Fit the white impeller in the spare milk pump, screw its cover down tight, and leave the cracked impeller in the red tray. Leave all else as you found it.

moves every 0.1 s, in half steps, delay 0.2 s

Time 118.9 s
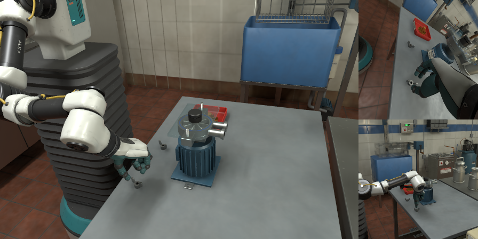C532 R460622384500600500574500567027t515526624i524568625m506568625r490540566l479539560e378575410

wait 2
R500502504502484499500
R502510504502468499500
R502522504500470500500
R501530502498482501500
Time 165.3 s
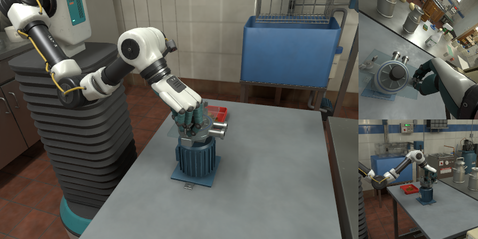C532 R497588384500600500580500440007t514535624i524556625m506558626r490542556l478541551e419581434

hold
hold
R496498502t505521492i497490496m499488494r500501500
R496494502t502507498i499497499m499496498
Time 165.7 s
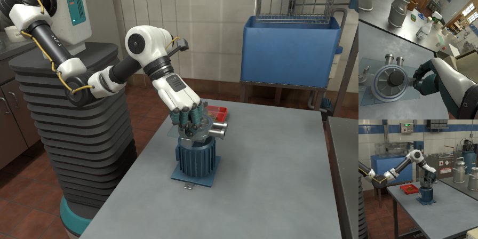C532 R497588384500600500569499427007t514535624i524556625m507559626r490542556l478542551e422581437

R496494502500502500500t500499500i500501500m500501500r500499500
Rt500497500i500503500m500503500r500499500
Rt500495500i500504500m501505500
Rt501486500i501514499m500514499r500499504l501498504
Rt501488500i500516499m500512499l500499503
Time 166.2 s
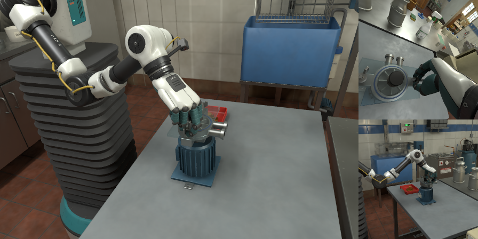C532 R497588384500600500568500427012t514533624i525559626m507561626r490542556l478542550e422581437

Rt501492500i499512499m499507499r500499507l501498506
Ri499503500m499501500l500499503
R500484504r500500504l501498503
R500452504i500498501r500500502l501499503
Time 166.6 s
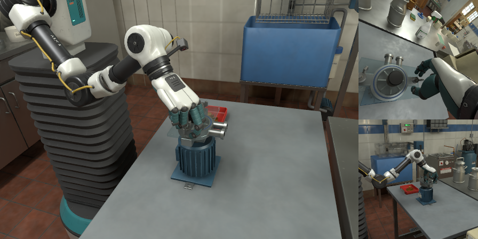C532 R497588384500600500568500427038t515521624i524575625m507573625r490540562l478540555e422581437

R499434503500490500500t500504500i500496500m500495500r500500503l501500503
R499450503500464500500i500496500
R498470501500444500500t500502500i500499500m500499500
R498480501500436500500t501509498i499496499m500496498r500500499l500500499
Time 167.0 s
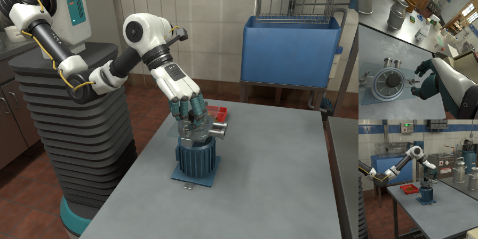C532 R497580384500600500570500429036t515522624i524572625m506572625r490540565l479539558e424578436

R499486503500436500500t500501500i499500500m500499500r500499500l500500501
R499498503500434500500t501510498i499495499m500494499r500500498l500500499
R499508503500438500500t499497501i500500501m500501501r500500501l500500501
R497512504502444499500t500503500i500499500m500499500r500501500l501500500
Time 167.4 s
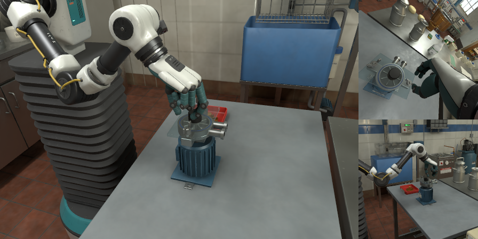C532 R497576384500600500594500466024t516528623i523569625m506567624r490540565l479539559e420574426

R497510504502456499500t499494501i501501501m500503501r500500501l500500501
R499504503500474500500
R499500503500490500500
hold
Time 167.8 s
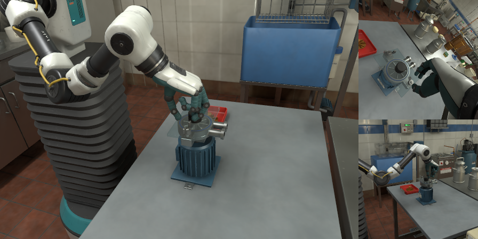C532 R497579384500600500600500507023t515529624i523568625m506567625r490540566l479539559e417570420

hold
hold
hold
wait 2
R499498503499522498500
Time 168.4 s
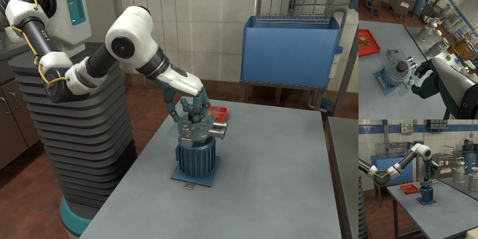C532 R497579384500600500599500512028t515525624i524568626m506568625r490540566l478539560e417569419

R499502503499544498500t500501500
R499502503500554500500
R499502503500554500500
R499508503500552500500
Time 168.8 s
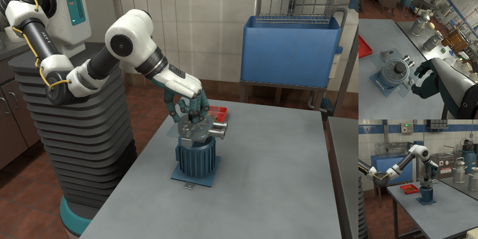C532 R497580384500600500600500490028t515525624i524568626m506568625r490540566l478539560e416572421

R499516503500546500500
R499524503498528501500
R499530503t500504500i500494500m500495500
R499524503
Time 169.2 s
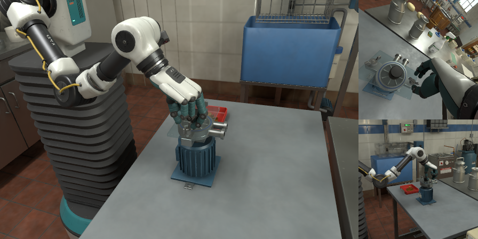C532 R497583384501600500590500456027t515526624i524568626m506568625r490540566l478539560e418577428

R498508501i500494500m500495500
R497500504t500503501i500494500m500495500
Rt500503501i500494500m500495500
Rt500504500i500494500m500495500
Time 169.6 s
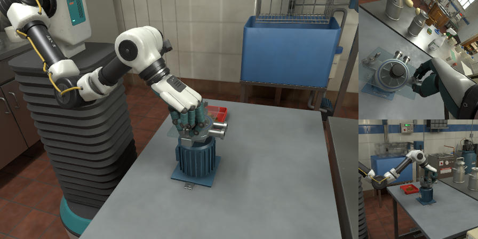C532 R497587383500600500589500454018t515530624i524562626m506563625r490540566l478539560e417580430

R499496503t500506499i499499499m500499499
Rt500506499m500500499
Rt501511497i498492498m500495498r500500499l501500499
Rt502520493i498486496m499489496r500500497l501500497
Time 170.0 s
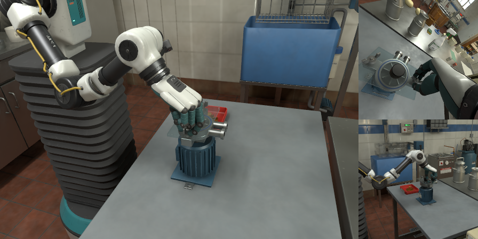C532 R497588384500600500589500455012t515532625i524559626m506560625r490540566l478539560e417580430

Rt503527488i497481493m499484493
Rt503527488r500500497
Rt503528488r500500497l501500497
R498496501
Ri496484494r500500497
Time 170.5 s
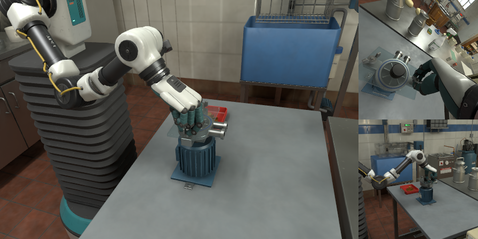C532 R497588384500600500589500455008t515535624i525557626m505558625r490540563l479539557e417580430

Rr500500497l500500498
hold
hold
R498500501500516500500r500501498l500501498
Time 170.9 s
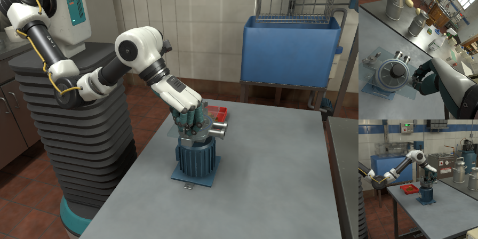C532 R497588384500600500589500455007t515535624i526556626m505558625r490540559l479539554e417580430

R498502501500534500500
R498504501500556500500
R497504499500574500500
R496502500501582502500r499501499l500501499
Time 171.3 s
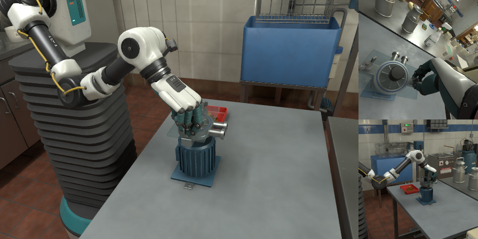C532 R497588384501600500580500440007t515535624i526555626m505558625r490541557l479540552e418580433

R496502500501584502500
R496502500499584503500
R496502500499582503500t507528488i495488494r500502499l500501500
R496502500498574501500
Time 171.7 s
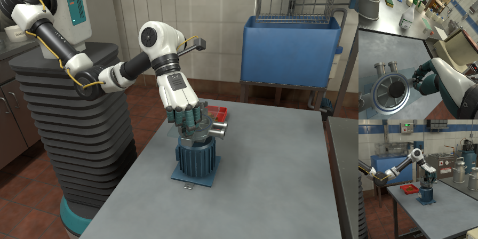C532 R497588384501600500532500405006t512535624i526554625m506558625r490541556l478541551e427579442

R494502501500568500500
R494502501501566502500
R494502501501560502500
R494502501498544501500
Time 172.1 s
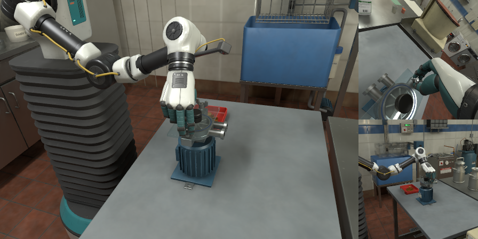C532 R498588384501600500479500402007t513534624i524555625m506558625r490543556l478542551e437571446

R495500503498524501500
R493500503501510502500t508529488
hold
hold
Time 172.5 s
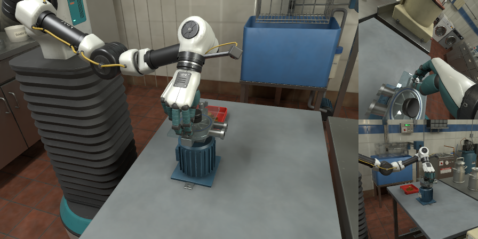C532 R498588383501600499454500411007t513534624i524555625m506558625r490543556l478542551e442563446

R495498503500502500500t504515495i498493497m500493497
R495494503t499500500i500499500m500500501
Rt499498500i500502500m500502500
R495494503t500496500i500504500m500504500
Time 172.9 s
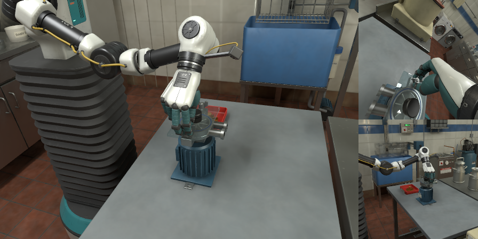C532 R498588383501600500453500412008t514534624i524556625m506558625r490543556l478542551e443563446

Rt501492499i501512499m500511499r500499502l500499501
Rt501487499i501518499m500513500r500497503l500500503
Rt501490499i499513500r500498506l500499503
Rt501496500i499506500m501505500r500499504l501498506
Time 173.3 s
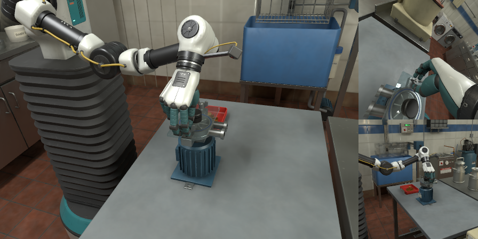C532 R497588383500600500453500412022t514527624i525563625m506565625r490542557l478541551e443563446

Rr500500503
R500498504i500499500r500500502l500500503
Rr500500502l500500502
Rr500500502
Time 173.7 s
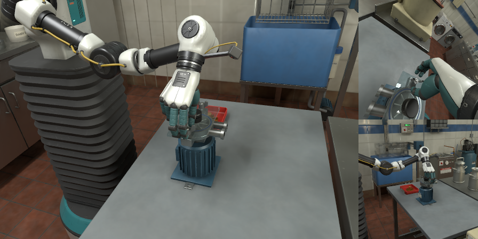C532 R497588383500600500453500412037t515520624i524573625m506572625r490541562l478539557e443563446

Rr500500502l501499502
Rr500500502
R499478503r500500502
R499446503
R499438503500486500500t500504500i500496500m500496500
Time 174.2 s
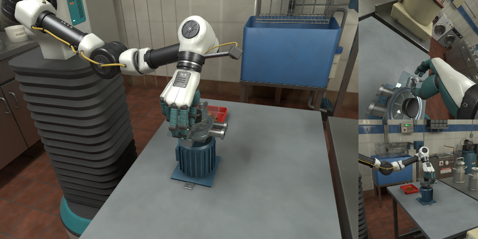C532 R497588384500600500453500412036t515521624i524572625m507572625r490540565l479539559e443563446

R497460504500460500500
R497484504500442500500t500501500i500499500m500499500
R496490502498438501500t501507499i499498500m500498499r500500499l500500499
R498490501498438501500t500501500i500499500m500499500r500500501l501500500
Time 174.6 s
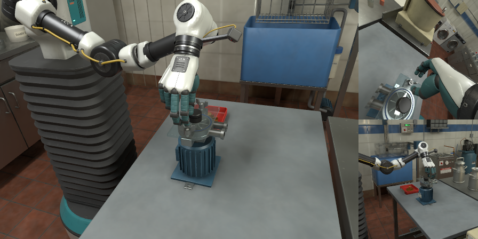C532 R497578384500600500465500406031t515523624i524570625m507570625r490540566l479539560e443562446

R499492503500438500500t501508498i499496499m500496499r500500499l500500499
R499492503500438500500t501516496i499492498m499492498r500500497l500500497
R499492503500438500500t500502500i500499500m500499500r499500500l500500499
R499492503500438500500t499493502i501503501m500503501r500500501l500500501
